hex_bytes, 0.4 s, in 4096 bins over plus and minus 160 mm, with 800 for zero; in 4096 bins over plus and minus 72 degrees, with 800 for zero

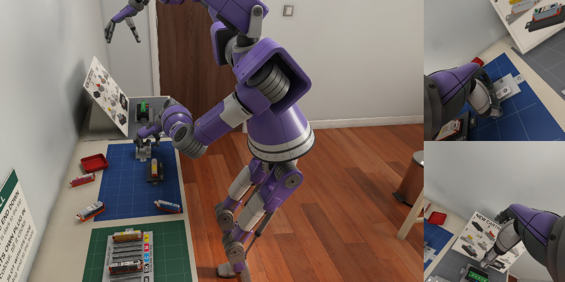R -351 345 1329, 0 100 0, -99 0 -17, 96, tips 15 -12 123, 21 106 124, 4 106 125, -13 107 122. L -250 754 1145, -5 100 -1, 97 6 22, 16, tips 17 -25 107, 17 -69 108, 7 -43 74, -10 -40 66. Base. Camera 773, 2 52 85, 100 -4 0

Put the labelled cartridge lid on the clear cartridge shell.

8008008008008008000008008008008008008008008008008008008007FC80785E800800800DA88007DA7F38008277F4800800800800800800800800800
